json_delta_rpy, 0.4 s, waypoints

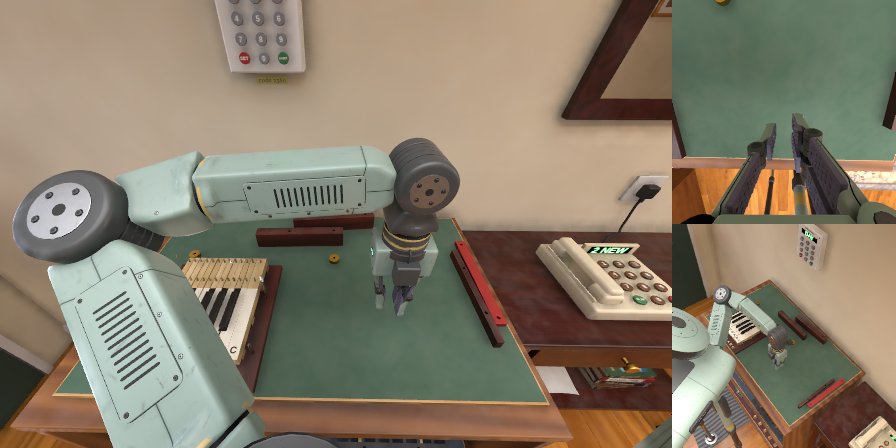R 443 -228 123, 1 1 -100, -41 -91 -1, 19. Base. Camera 234 -34 517, 71 -31 -64, -40 -92 0

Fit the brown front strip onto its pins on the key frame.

{"arm": {"position": {"x": -79.3, "y": -146.3, "z": -2.3}, "rotation": {"roll": -0.3, "pitch": 0.6, "yaw": 0.5}}, "base": {"forward": 0.0, "left": 0.1, "turn_left": 0.0}}
